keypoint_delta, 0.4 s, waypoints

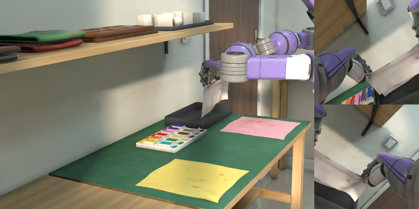R 284 355 2029, -39 89 24, -75 -46 46, 0, tips 13 35 124, 23 45 124, 6 48 126, -11 43 55. L 183 356 1865, -39 89 24, 76 46 -46, 0, tips 15 -32 124, 23 -45 124, 6 -44 124, -10 -43 56. Base. Camera 544, -1 23 97, 100 3 0

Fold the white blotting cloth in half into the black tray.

R497501503499500500499499500t508543476i492482490m497479485r500500500 L497500501498499500499499500t503474490i495510495m498509494r500500500 B500500500
